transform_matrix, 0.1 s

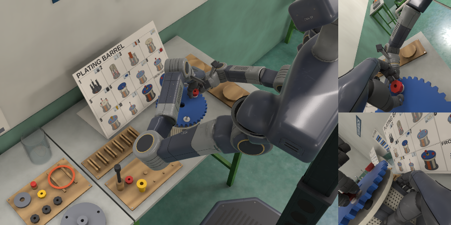R 456 -35 85, -39 91 -14, 92 39 0, 87, tips 15 -8 124, 21 94 126, 4 94 126, -13 94 122, -28 91 108. L 421 -53 182, 0 1 -100, -5 100 1, 35, tips 15 -22 124, 24 -71 125, 6 -72 125, -10 -40 66, -22 -40 59. Base. Camera -102 819 1331, 37 -50 -78, -79 -61 2
right matrix: -0.055 0.919 -0.390 0.456 0.130 0.394 0.910 -0.035 0.990 0.000 -0.141 0.085; gripper: 0.087; thumb: 0.015 -0.008 0.124; index: 0.021 0.094 0.126; middle: 0.004 0.094 0.126; ring: -0.013 0.094 0.122; little: -0.028 0.091 0.108
left matrix: -0.999 -0.052 0.001 0.421 -0.052 0.999 0.006 -0.053 -0.001 0.006 -1.000 0.182; gripper: 0.035; thumb: 0.015 -0.022 0.124; index: 0.024 -0.071 0.125; middle: 0.006 -0.072 0.125; ring: -0.010 -0.040 0.066; little: -0.022 -0.040 0.059
base: 0.000 0.000 0.000

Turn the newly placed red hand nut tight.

right matrix: -0.054 0.919 -0.390 0.456 0.130 0.394 0.910 -0.034 0.990 -0.002 -0.141 0.085; gripper: 0.072; thumb: 0.016 0.021 0.127; index: 0.020 0.076 0.126; middle: 0.004 0.087 0.125; ring: -0.012 0.090 0.122; little: -0.028 0.092 0.109
left matrix: -0.899 -0.438 -0.003 0.421 -0.438 0.899 0.006 -0.053 0.000 0.007 -1.000 0.182; thumb: 0.016 -0.022 0.124; index: 0.024 -0.072 0.125; little: -0.021 -0.040 0.058
